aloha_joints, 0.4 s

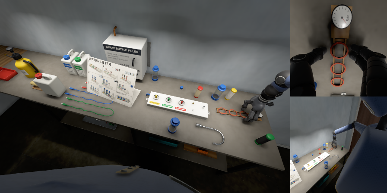R joints 89 54 -122 81 -58 4 -64, 772 -558 22, -1 0 -100, -100 -5 1, 70, tips 0 -47 177, 15 46 178, -15 46 178. Torso joints 807. Base. Camera 128 13 835, 58 17 -79, 28 -96 -1
[1.557, 0.945, -2.126, 1.416, -1.012, 0.074, -1.124, 0.46, 0.000, -0.047, 0.177, 0.015, 0.046, 0.178, -0.015, 0.046, 0.178, 0.807, 0.000, 0.000, 0.000]

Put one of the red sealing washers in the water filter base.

[1.555, 0.947, -2.126, 1.419, -1.006, 0.069, -1.125, 0.25, 0.000, -0.035, 0.176, 0.015, 0.036, 0.178, -0.015, 0.035, 0.178, 0.807, 0.000, 0.000, 0.000]
